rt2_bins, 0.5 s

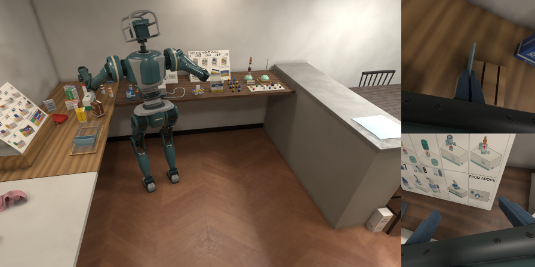R 412 -351 987, 64 8 -76, 13 -99 1, 110. L 687 396 861, 59 -6 -80, -11 -99 0, 2. Base. Camera -1651 438 1776, 72 -38 -58, -47 -88 1

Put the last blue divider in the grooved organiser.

0 128 128 128 128 128 128 0 117 132 191 128 128 144 255 128 128 128
